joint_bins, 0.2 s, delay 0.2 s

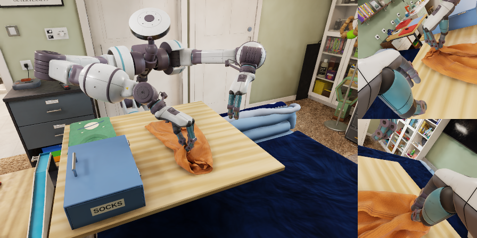R joints -29 128 61 102 72 -31 38, 879 -205 926, 24 11 -96, 87 41 27, 0, tips 21 46 154, 29 64 155, 6 66 155. L joints 131 38 -82 86 98 -59 -7, 867 46 993, 5 -8 -100, -57 82 -9, 45, tips 21 -25 153, 30 -91 154, 6 -91 154. Torso joints 270. Base. Camera 1467 -595 1407, -76 46 -46, 53 85 -2

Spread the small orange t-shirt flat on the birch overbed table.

130 126 127 125 138 128 117 0 128 128 128 128 128 128 128 128 128 128 128 128 128 128 128 128 97 128 128 128 128 128 128 128 128 128 128 128 128 128
